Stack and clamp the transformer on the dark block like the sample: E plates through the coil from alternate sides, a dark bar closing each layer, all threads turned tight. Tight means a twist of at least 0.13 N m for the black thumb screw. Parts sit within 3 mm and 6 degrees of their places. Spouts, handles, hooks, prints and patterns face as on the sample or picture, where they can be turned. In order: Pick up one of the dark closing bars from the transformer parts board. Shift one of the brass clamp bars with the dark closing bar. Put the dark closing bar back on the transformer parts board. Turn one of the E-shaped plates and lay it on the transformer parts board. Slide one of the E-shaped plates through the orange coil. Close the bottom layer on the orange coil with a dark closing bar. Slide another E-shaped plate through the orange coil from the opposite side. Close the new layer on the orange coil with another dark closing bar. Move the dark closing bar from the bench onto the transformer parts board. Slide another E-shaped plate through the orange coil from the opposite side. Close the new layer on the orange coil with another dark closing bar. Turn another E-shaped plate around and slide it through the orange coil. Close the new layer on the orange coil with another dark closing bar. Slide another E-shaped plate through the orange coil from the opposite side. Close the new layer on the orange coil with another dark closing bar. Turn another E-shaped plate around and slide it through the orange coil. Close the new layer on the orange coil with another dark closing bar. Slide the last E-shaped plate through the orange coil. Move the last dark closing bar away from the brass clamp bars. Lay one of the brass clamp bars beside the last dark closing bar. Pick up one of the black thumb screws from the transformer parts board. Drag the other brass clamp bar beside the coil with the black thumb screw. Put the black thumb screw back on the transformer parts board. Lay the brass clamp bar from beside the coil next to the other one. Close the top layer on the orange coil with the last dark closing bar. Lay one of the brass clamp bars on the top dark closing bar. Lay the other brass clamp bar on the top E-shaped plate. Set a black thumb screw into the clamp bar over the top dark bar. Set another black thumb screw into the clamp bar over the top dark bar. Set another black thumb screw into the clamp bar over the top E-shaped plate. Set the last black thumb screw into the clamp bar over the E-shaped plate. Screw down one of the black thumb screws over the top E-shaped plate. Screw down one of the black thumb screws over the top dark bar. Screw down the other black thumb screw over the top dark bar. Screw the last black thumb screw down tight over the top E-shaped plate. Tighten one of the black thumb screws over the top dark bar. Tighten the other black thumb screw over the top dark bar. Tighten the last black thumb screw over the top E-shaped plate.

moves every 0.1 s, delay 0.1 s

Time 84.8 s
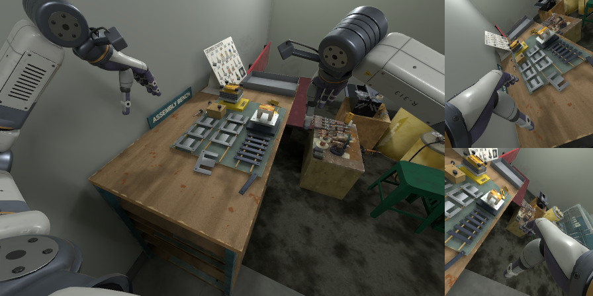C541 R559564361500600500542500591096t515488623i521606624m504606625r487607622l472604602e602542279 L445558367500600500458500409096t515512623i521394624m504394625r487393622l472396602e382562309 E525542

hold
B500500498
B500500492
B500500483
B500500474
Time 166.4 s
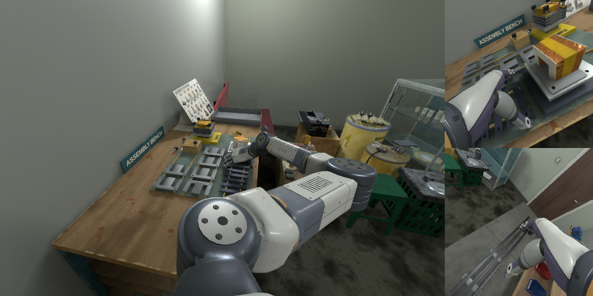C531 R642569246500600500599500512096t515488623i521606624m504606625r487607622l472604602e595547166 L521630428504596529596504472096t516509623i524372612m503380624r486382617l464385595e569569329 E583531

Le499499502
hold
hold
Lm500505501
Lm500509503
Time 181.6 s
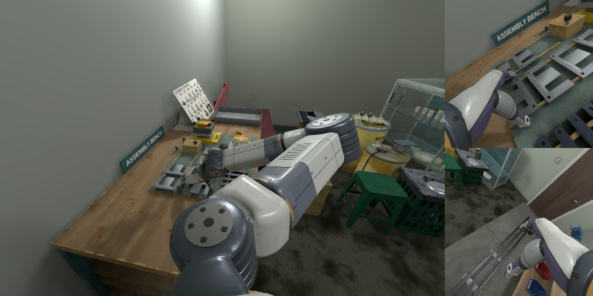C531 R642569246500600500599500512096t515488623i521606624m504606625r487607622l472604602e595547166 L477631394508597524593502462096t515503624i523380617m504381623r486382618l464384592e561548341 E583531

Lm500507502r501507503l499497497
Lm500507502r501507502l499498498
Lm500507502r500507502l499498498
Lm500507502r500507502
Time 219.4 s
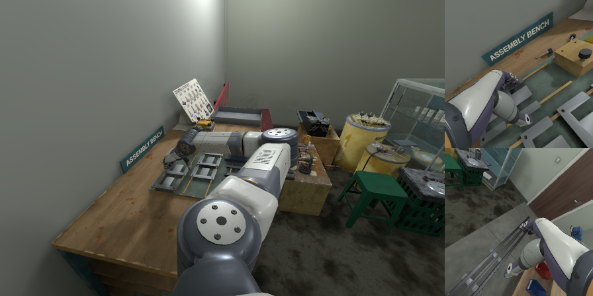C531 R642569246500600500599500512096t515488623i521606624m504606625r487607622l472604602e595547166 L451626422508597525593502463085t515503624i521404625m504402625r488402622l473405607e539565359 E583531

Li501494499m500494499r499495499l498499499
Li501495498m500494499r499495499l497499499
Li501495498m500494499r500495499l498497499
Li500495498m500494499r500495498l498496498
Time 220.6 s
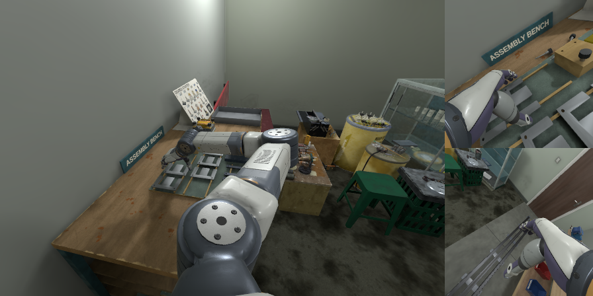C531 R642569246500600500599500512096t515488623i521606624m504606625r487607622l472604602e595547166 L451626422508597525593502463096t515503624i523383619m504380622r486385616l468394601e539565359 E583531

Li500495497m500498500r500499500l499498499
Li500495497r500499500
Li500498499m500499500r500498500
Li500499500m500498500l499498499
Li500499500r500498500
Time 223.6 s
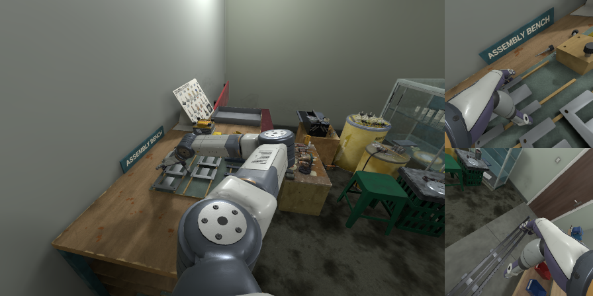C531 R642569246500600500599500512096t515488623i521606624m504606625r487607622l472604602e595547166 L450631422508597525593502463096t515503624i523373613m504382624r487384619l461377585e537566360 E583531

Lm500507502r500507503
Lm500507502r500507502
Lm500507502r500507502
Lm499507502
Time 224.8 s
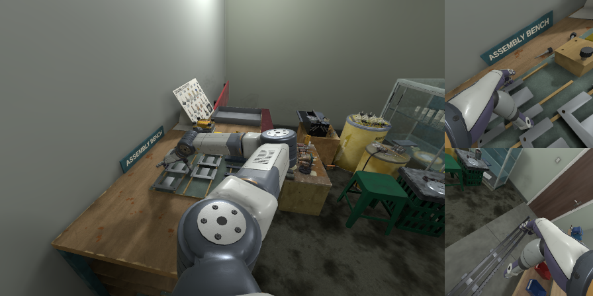C531 R642569246500600500599500512096t515488623i521606624m504606625r487607622l472604602e595547166 L452627423508597525593502463096t516509623i523373613m503390627r487393622l461377585e539565359 E583531

L540488508
L547491510
L550491510
L551491510
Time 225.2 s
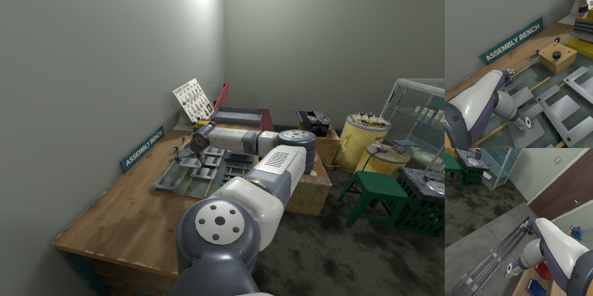C531 R642569246500600500599500512096t515488623i521606624m504606625r487607622l472604602e595547166 L468622426508596525593502463096t516509623i523373613m503390627r487393622l461377585e549563352 E583531

L551490511
L550490511
L550489510500499500500
L550489510e515502483
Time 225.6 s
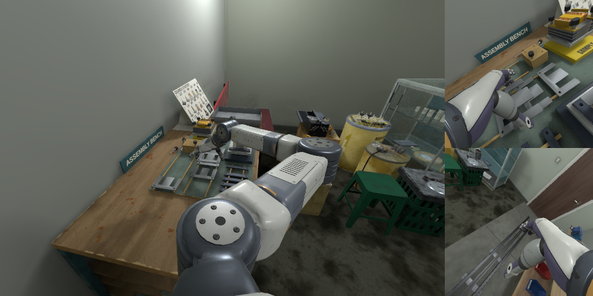C531 R642569246500600500599500512096t515488623i521606624m504606625r487607622l472604602e595547166 L489618430508597525593502463096t516509623i523373613m503390627r487393622l461377585e559565344 E583531

L548489510500500500500e511502487
L545489510e509503488
L540491508e506503492
L531494507500500500500e504502494
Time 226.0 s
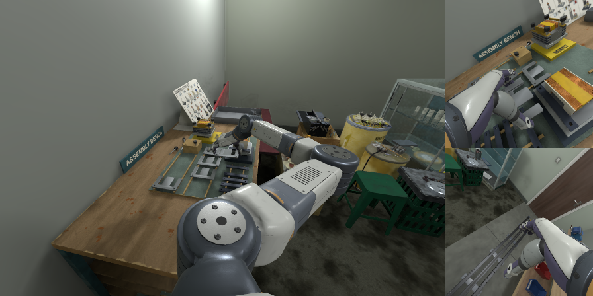C531 R642569246500600500599500512096t515488623i521606624m504606625r487607622l472604602e595547166 L510614435507597525593502464096t516509623i523373613m503390627r487393622l461377585e564567337 E583531

L525496507e502501497
L517501506
L508504504
L501505502
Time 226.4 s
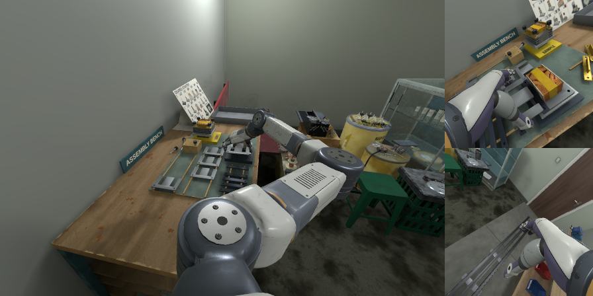C531 R642569246500600500599500512096t515488623i521606624m504606625r487607622l472604602e595547166 L521613437507597525593503464096t516509623i523373613m503390627r487393622l461377585e565568336 E583531

L500503501
L500501501
hold
hold
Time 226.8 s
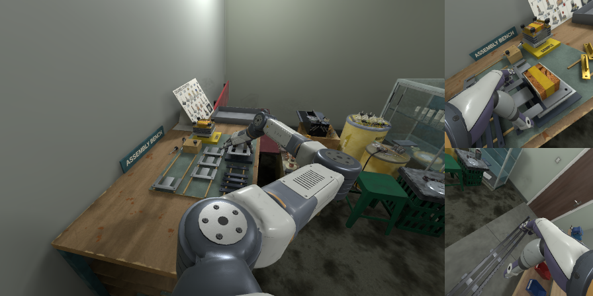C531 R642568246500600500599500512096t515488623i521606624m504606625r487607622l472604602e595547166 L521615438507597525593502464096t516509623i523373613m503390627r487393622l461377585e564569336 E583531

L500500501503500500500
L500501504506500500500
L501501505
L501500507502500501500
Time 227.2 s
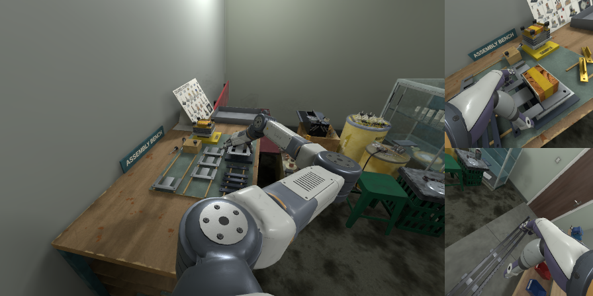C531 R642569246500600500599500512096t515488623i521606624m504606625r487607622l472604602e595547166 L521615440507595530593504464096t516509623i523373613m503390627r487393622l461377585e565570336 E583531

L501499510
L502499512
L503499515
L503499517
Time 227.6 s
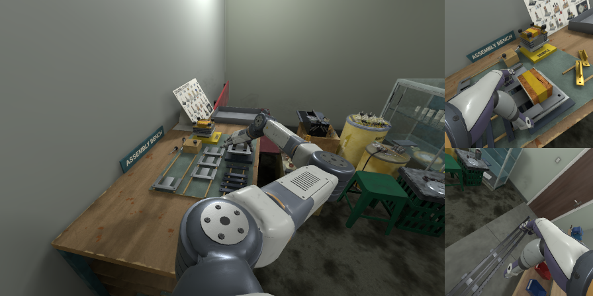C531 R642569246500600500599500512096t515488623i521606624m504606625r487607622l472604602e595547166 L522615444506595531593505464096t516509623i523373613m503390627r487393622l461377585e563571338 E583531

L503499518
L503499516
L502500513
L502500509
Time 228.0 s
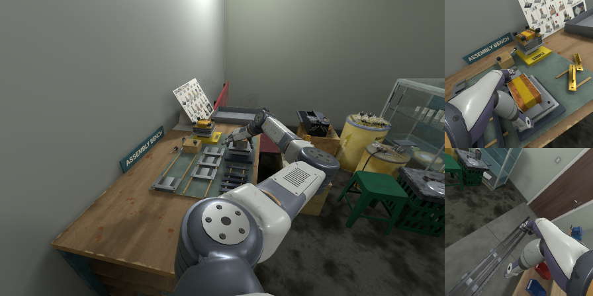C531 R642569246500600500599500512096t515488623i521606624m504606625r487607622l472604602e595547166 L523615451506595531593505464096t516510623i523373613m503391627r487394622l461377585e557572344 E583531

L501500505
L500501502
hold
hold
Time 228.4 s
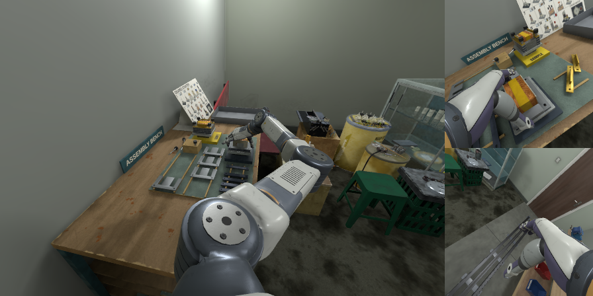C531 R642569246500600500599500512096t515488623i521606624m504606625r487607622l472604602e595547166 L524616453507595531593505464096t516510623i523373613m503391627r487394622l461377585e555572346 E583531

hold
L501499500
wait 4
Lt500501500m500493498r499493498
Lt500501500r498493498
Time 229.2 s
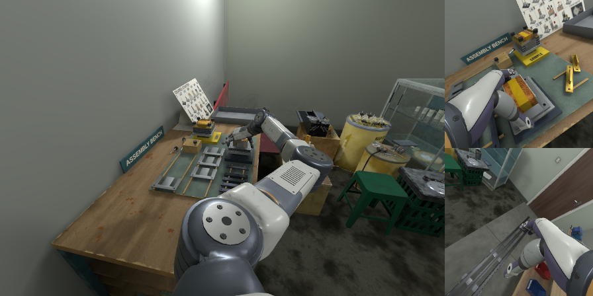C531 R642569246500600500599500512096t515488623i521606624m504606625r487607622l472604602e595547166 L524616453507595531593505464096t516510623i523373613m503391627r487394622l461377585e555573346 E583531

Lt501500500m500493498r498493498
Lt500499500m500495499r499493497
Lm500498500
hold
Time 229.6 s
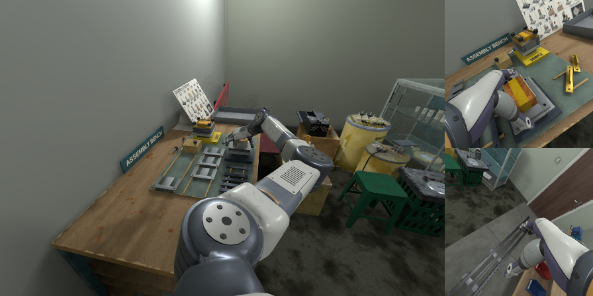C531 R642569246500600500599500512096t515488623i521606624m504606625r487607622l472604602e595547166 L524616453507595531593505464096t516510623i523373613m503382625r485384619l461377585e555573346 E583531

hold
Lr501500500
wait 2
L501496500e501495501
L502492498e503493500
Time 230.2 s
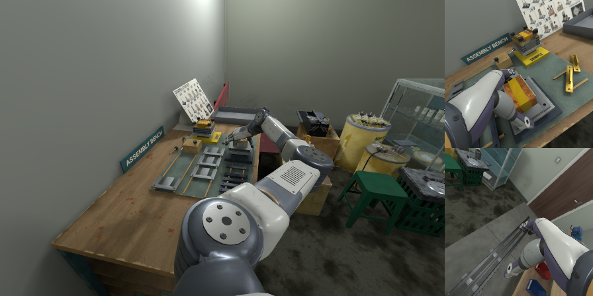C531 R642569246500600500599500512096t515488623i521606624m504606625r487607622l472604602e595547166 L524616453507595531593505464096t516510623i523373613m503382625r486382618l461377585e555573346 E583531

L501489492500499500500e508492494
L499490485m501499499
L497493476499499500500
L496498469499498500500m501498498
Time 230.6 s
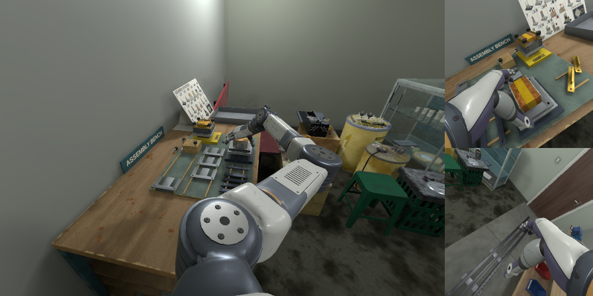C531 R642569246500600500599500512096t515488623i521606624m504606625r487607622l472604602e595547166 L524612449506595531593505465096t516510623i523373613m503382624r486382618l461377585e558570344 E583531

L494502463499497500500
L493507460e522501471
L494516465499498500500e517504475
L496525474499498500500e510510482
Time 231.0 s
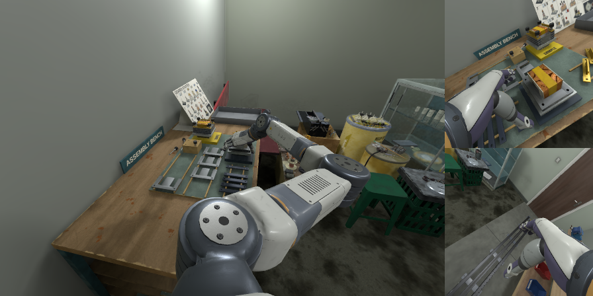C531 R642569246500600500599500512096t515488623i521606624m504606625r487607622l472604602e595547166 L522613434506595530594505467096t516509623i523373613m504380623r486382618l461377585e567570333 E583531

L496528481499498500500
L497525487499498500500
L499518492
L499512496
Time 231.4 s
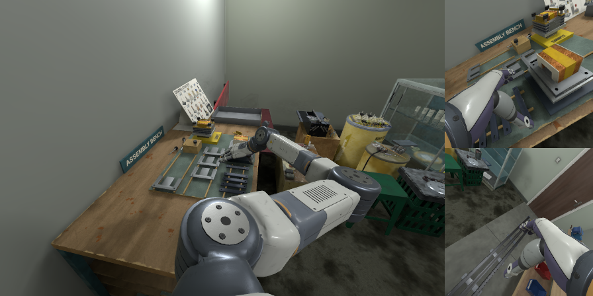C531 R642569246500600500599500512096t515488623i521606624m504606625r487607622l472604602e595547166 L520624426505596529595504470096t516509623i523373613m504380623r486382618l461377585e570574326 E583531

L500507498
hold
L500501500
hold
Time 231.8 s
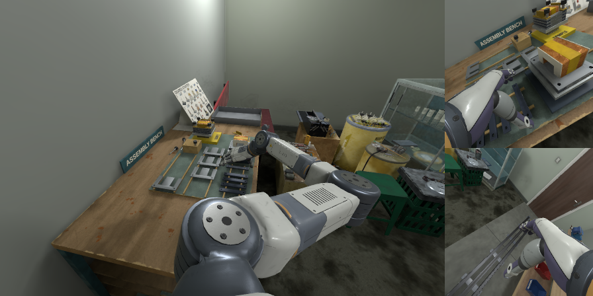C531 R642569246500600500599500512096t515488623i521606624m504606625r487607622l472604602e595547166 L520626425505596529595504470096t516509623i523373613m504380623r486382618l461377585e570577325 E583531

L500500500
hold
L500501501
L500504501
L500507500
L500509500
L500509500
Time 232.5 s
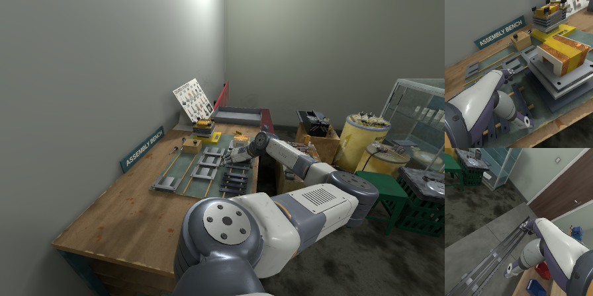C531 R642569246500600500599500512096t515488623i521606624m504606625r487607622l472604602e595547166 L520628426505596529595504470096t516509623i523373613m504380623r486382618l461377585e570578325 E583531

L498506501
L497503501
hold
hold
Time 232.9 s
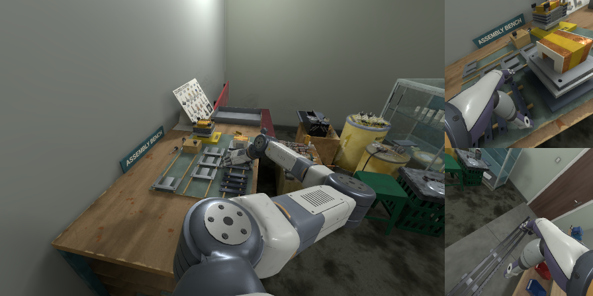C531 R642569246500600500599500512096t515488623i521606624m504606625r487607622l472604602e595547166 L520631426505596529595504470096t516509623i523373613m504380623r486382618l461377585e569579326 E583531

hold
Lm500509503
L499500500
Lm500509503
Lm500509502
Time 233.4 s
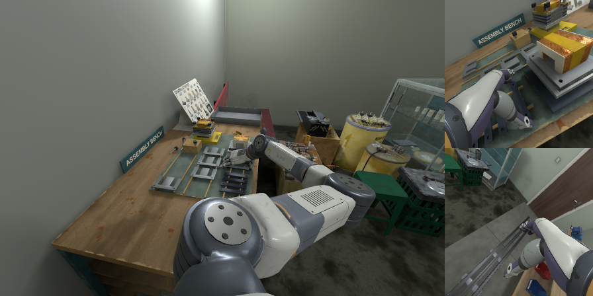C531 R642569246500600500599500512096t515488623i521606624m504606625r487607622l472604602e595547166 L519631426505596529595504470096t516510623i523373613m504388625r486382618l461377585e569579326 E583531

Lm500509502
Lm500509502
Lm500509502
Lm500509502
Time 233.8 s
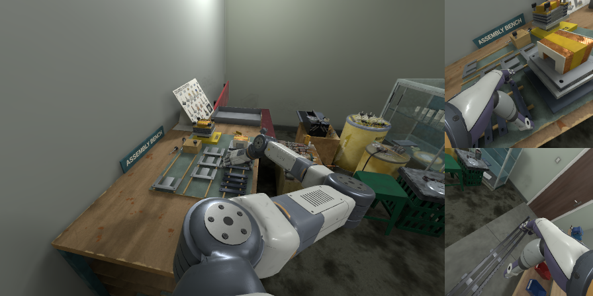C531 R642569246500600500599500512096t515488623i521606624m504606625r487607622l472604602e595547166 L519631426505596529595504470096t516512622i523373613m504393627r486382618l461377585e569579326 E583531

Lm500509501
Lm500508501
Lm500507501
hold
L500499500
L500493500
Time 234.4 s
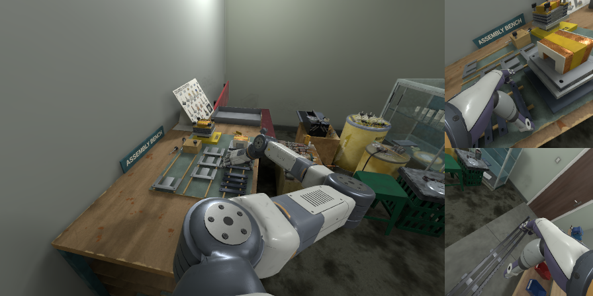C531 R642569246500600500599500512096t515488623i521606624m504606625r487607622l472604602e595547166 L519631426505596529595504470096t516514621i523373613m504395627r486382618l461377585e569579326 E583531

L500486500
L500477500e503485502
L501469500e504481501
L500461500e504477502
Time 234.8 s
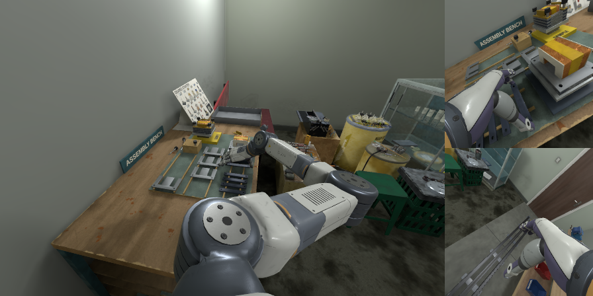C531 R642569246500600500599500512096t515488623i521606624m504606625r487607622l472604602e595547166 L519625426505596529595504470096t516514621i523373613m503395627r486382618l461377585e570576326 E583531

L500455500e503477503
L500450503e502476503
L501451508e498474509
L503460521500499500500e491479518
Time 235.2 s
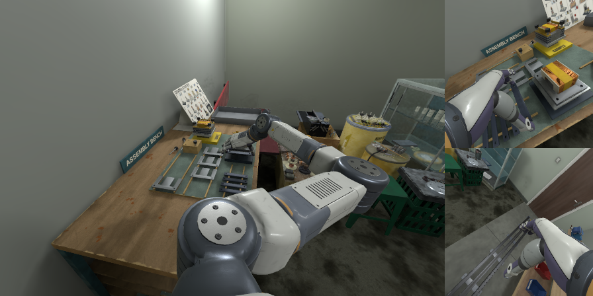C531 R642569246500600500599500512096t515488623i521606624m504606625r487607622l472604602e595547166 L519607426505596529595504470096t516514621i523373613m503395627r486382618l461377585e571567327 E583531

L505471535e482486529
L507486546e475494534
L508496551e468498539
L508500552e462497540
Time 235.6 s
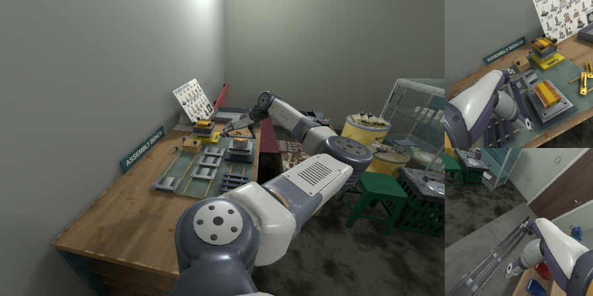C531 R642568246500600500599500512096t515488623i521606624m504606625r487607622l472604602e595547167 L521594439504596529596504471096t516514621i523373613m503395627r486382618l461377585e564560338 E583531

L507500550
L506505541
L505510531
L505513525
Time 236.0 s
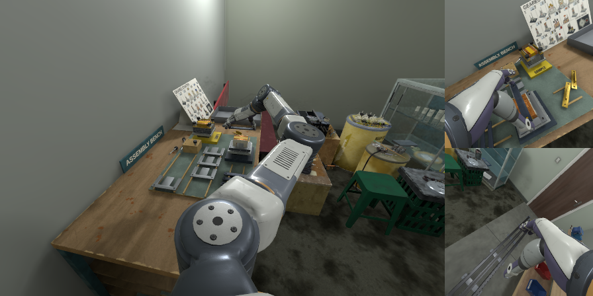C531 R642568246500600500599500512096t515488623i521606624m504606625r487607622l472604602e595546166 L524594459504596528596505471096t516514621i523373613m503395627r486382618l461377585e547559355 E583531

L503520517
L501530507
L501532501
L501526499
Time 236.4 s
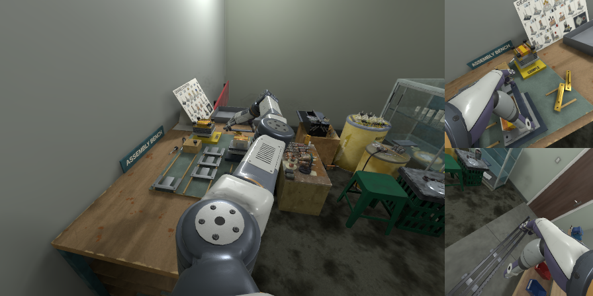C531 R642568246500600500599500512096t515488623i521606624m504606625r487607622l472604602e595546166 L525603466504596529596504471096t516514621i523373613m503395627r486382618l461377585e533561362 E583531

L500518499
L500512499
L500507499
hold
